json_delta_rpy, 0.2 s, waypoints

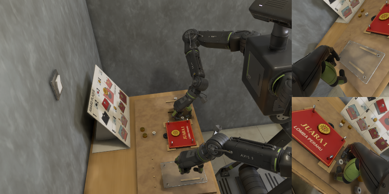R 405 -116 12, 1 0 -100, 99 16 1, 15, tips 17 26 107, 17 68 107, 6 43 74, -10 40 66, -22 39 59. L 440 294 107, 0 -1 -100, -91 42 0, 17, tips 17 -24 107, 17 -69 107, 6 -44 74, -10 -40 66, -22 -39 59. Base. Camera 550 970 992, 2 -80 -59, -99 6 -11

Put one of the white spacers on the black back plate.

{"right": {"position": {"x": -0.1, "y": 0.5, "z": -2.9}, "thumb": {"thumb_x": -0.5, "thumb_y": 0.1, "thumb_z": 0.0}, "index": {"index_x": -0.3, "index_y": 0.1, "index_z": 0.7}, "middle": {"middle_x": 0.0, "middle_y": -0.1, "middle_z": -0.3}, "ring": {"ring_x": 0.0, "ring_y": 0.0, "ring_z": 0.2}, "little": {"little_x": 0.3, "little_y": 0.0, "little_z": 0.0}}, "left": {"position": {"x": 0.1, "y": -0.1, "z": 0.0}, "thumb": {"thumb_x": 0.1, "thumb_y": -0.1, "thumb_z": 0.0}, "middle": {"middle_x": 0.0, "middle_y": 0.0, "middle_z": 0.1}, "ring": {"ring_x": -0.1, "ring_y": -0.2, "ring_z": -0.3}, "little": {"little_x": 0.2, "little_y": 0.1, "little_z": 0.0}}, "base": {"forward": 0.0, "left": -0.2, "turn_left": 0.0}}
